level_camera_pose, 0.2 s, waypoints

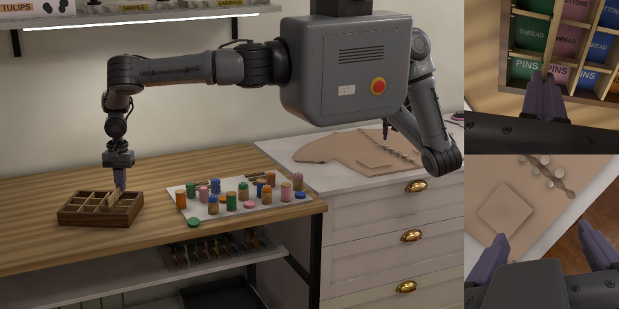R 604 663 1952, 15 88 45, 95 0 -30, 94. L -386 730 1697, 0 100 -6, -99 0 12, 4. Camera 812, -1 35 94, 100 2 0
R651666738515588545595500470094 L404683674500600494401500512004

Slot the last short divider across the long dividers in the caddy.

L404684674500600494401500512000
